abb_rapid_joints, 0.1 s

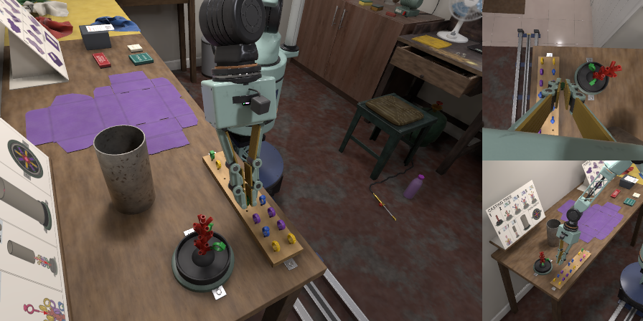R joints 39 33 111 37 20 -65, 705 -457 116, 38 -4 -92, -13 -99 -1, 9. Torso joints 33. Base. Camera 1030 -699 579, -61 42 -67, 49 87 8
MoveAbsJ [39.1,32.9,111.2,36.7,20.4,-64.5], vmax, fine, tool0;
g_MoveTo 8.8;
Set_torso [33.0];
Set_base [0.0,0.0,0.0];

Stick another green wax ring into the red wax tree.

MoveAbsJ [38.2,33.5,106.8,24.7,23.6,-49.4], vmax, fine, tool0;
g_MoveTo 0.1;
Set_base [0.2,0.0,0.0];
